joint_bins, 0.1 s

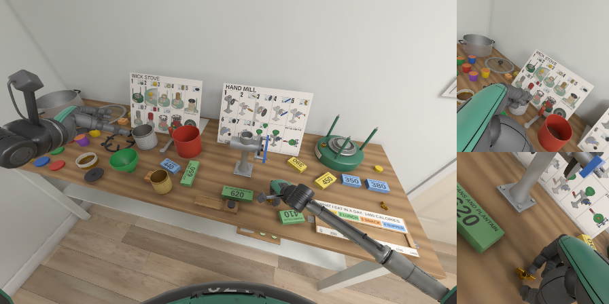R joints 10 39 -43 101 9 -54 49, 434 -179 15, 0 1 -100, 100 3 0, 10, tips 15 29 125, 15 64 125, 6 43 75, -10 40 66, -21 40 59. L joints -16 53 20 134 37 -56 94, 468 302 367, 58 -58 -57, -71 -70 -1, 96, tips 15 12 123, 21 -106 124, 4 -106 125, -13 -107 122, -28 -104 102. Torso joints 448. Base. Head 0 46. Camera 81 0 649, 70 0 -72, 0 -100 0

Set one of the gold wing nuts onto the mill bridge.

128 129 128 129 130 128 127 9 128 131 127 128 125 127 128 128 127 128 128 127 128 128 127 128 128 128 128 128 128 128 255 128 128 128 128 128 128 128 128 128 128 128 128 128 128 128 128 128 128 128 128 128
